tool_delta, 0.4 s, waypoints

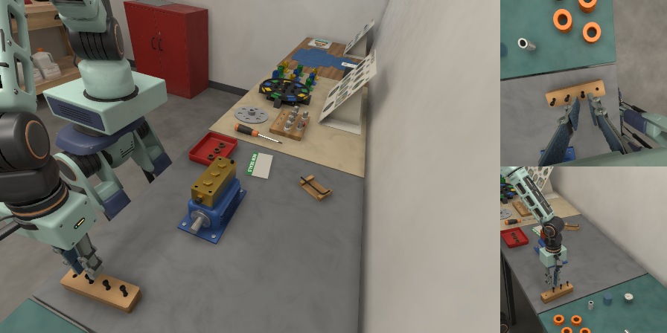R -259 462 226, 0 100 1, -97 0 26, 21. Base. Camera 541, 7 64 76, 99 -10 0

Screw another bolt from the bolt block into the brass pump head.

R508500513 B500500500
